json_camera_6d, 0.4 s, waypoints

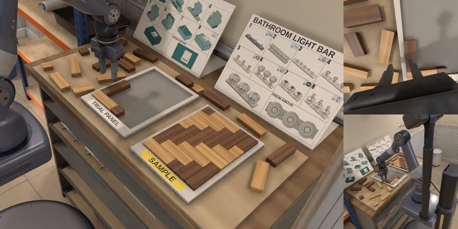R -220 -145 1162, -8 76 64, 80 43 -41, 43. Base. Camera 741, 8 -76 -65
{"arm": {"position": [-0.220, -0.145, 1.162], "rotation": [0.592, -0.485, 0.644, 0.802, 0.433, -0.411], "gripper": 0.043}, "base": [0.000, 0.000, 0.000]}

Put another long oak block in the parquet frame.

{"arm": {"position": [-0.294, -0.186, 1.200], "rotation": [0.154, -0.635, 0.757, 0.985, 0.159, -0.067], "gripper": 0.043}, "base": [0.000, 0.000, 0.000]}
